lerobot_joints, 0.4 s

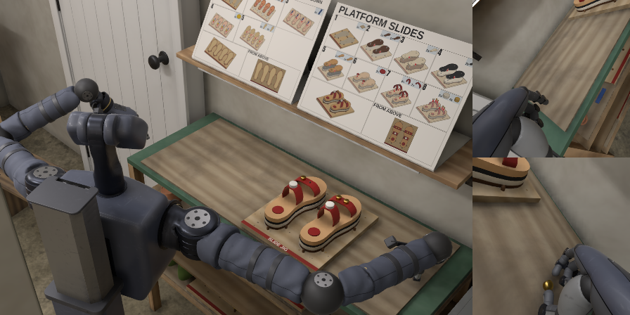R joints 96 104 -94 65 116 -67 -53, 338 -730 814, 0 0 -100, 99 14 0, 13, tips 17 27 107, 17 67 107, 6 44 74, -10 40 66, -21 39 60. L joints 81 68 -58 118 97 -75 1, 462 222 922, 0 0 -100, -64 77 0, 72, tips 15 12 123, 15 -105 123, 6 -43 74, -10 -41 66, -22 -39 60. Torso joints 511. Base. Camera -837 -717 1991, 74 32 -59, 39 -92 -1
{"right_j1.pos": 95.7, "right_j2.pos": 104.3, "right_j3.pos": -93.7, "right_j4.pos": 65.5, "right_j5.pos": 116.5, "right_j6.pos": -66.8, "right_j7.pos": -52.5, "right_grip.pos": 14, "right_thumb_x.pos": 17.4, "right_thumb_y.pos": 27.1, "right_thumb_z.pos": 106.9, "right_index_x.pos": 17.3, "right_index_y.pos": 67.3, "right_index_z.pos": 107.2, "right_middle_x.pos": 6.4, "right_middle_y.pos": 43.6, "right_middle_z.pos": 74.2, "right_ring_x.pos": -10.2, "right_ring_y.pos": 40.0, "right_ring_z.pos": 66.2, "right_little_x.pos": -21.2, "right_little_y.pos": 38.8, "right_little_z.pos": 59.8, "left_j1.pos": 80.7, "left_j2.pos": 67.5, "left_j3.pos": -58.5, "left_j4.pos": 118.3, "left_j5.pos": 97.3, "left_j6.pos": -74.8, "left_j7.pos": 1.3, "left_grip.pos": 75, "left_thumb_x.pos": 15.2, "left_thumb_y.pos": 12.4, "left_thumb_z.pos": 122.9, "left_index_x.pos": 14.8, "left_index_y.pos": -105.3, "left_index_z.pos": 123.4, "left_middle_x.pos": 5.7, "left_middle_y.pos": -43.2, "left_middle_z.pos": 74.3, "left_ring_x.pos": -10.2, "left_ring_y.pos": -40.5, "left_ring_z.pos": 66.1, "left_little_x.pos": -21.7, "left_little_y.pos": -38.8, "left_little_z.pos": 60.0, "t1.pos": 511.1, "forward.pos": 0.0, "left.pos": 0.0, "turn_left.pos": 0.0}

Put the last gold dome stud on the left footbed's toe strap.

{"right_j1.pos": 95.5, "right_j2.pos": 104.4, "right_j3.pos": -95.4, "right_j4.pos": 65.7, "right_j5.pos": 117.7, "right_j6.pos": -65.1, "right_j7.pos": -53.4, "right_grip.pos": 7, "right_thumb_x.pos": 17.4, "right_thumb_y.pos": 31.6, "right_thumb_z.pos": 106.4, "right_index_x.pos": 17.4, "right_index_y.pos": 61.3, "right_index_z.pos": 107.8, "right_middle_x.pos": 6.3, "right_middle_y.pos": 43.7, "right_middle_z.pos": 74.3, "right_ring_x.pos": -10.2, "right_ring_y.pos": 39.9, "right_ring_z.pos": 66.3, "right_little_x.pos": -20.9, "right_little_y.pos": 38.8, "right_little_z.pos": 59.8, "left_j1.pos": 80.7, "left_j2.pos": 67.5, "left_j3.pos": -58.5, "left_j4.pos": 118.3, "left_j5.pos": 97.3, "left_j6.pos": -74.8, "left_j7.pos": 1.2, "left_grip.pos": 75, "left_thumb_x.pos": 15.1, "left_thumb_y.pos": 12.6, "left_thumb_z.pos": 123.3, "left_index_x.pos": 14.8, "left_index_y.pos": -105.4, "left_index_z.pos": 123.4, "left_middle_x.pos": 6.2, "left_middle_y.pos": -43.6, "left_middle_z.pos": 73.7, "left_ring_x.pos": -10.2, "left_ring_y.pos": -40.6, "left_ring_z.pos": 65.8, "left_little_x.pos": -21.2, "left_little_y.pos": -38.8, "left_little_z.pos": 59.5, "t1.pos": 511.1, "forward.pos": 0.1, "left.pos": 0.0, "turn_left.pos": 0.0}
